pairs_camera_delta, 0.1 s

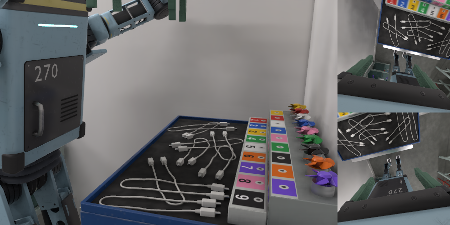R -142 -243 721, -1 97 24, -29 23 -93, 110. L 28 -296 994, 0 97 24, -29 23 -93, 110. Base. Camera 310, 0 -97 -24

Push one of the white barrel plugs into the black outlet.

R: position x=+0 y=+0 z=+0 rotation rx=-0.1 ry=+0.0 rz=-0.1 | L: position x=+0 y=+0 z=-1 rotation rx=+0.0 ry=+0.0 rz=+0.1 | base forward=+1 left=-4 turn_left=+0.2
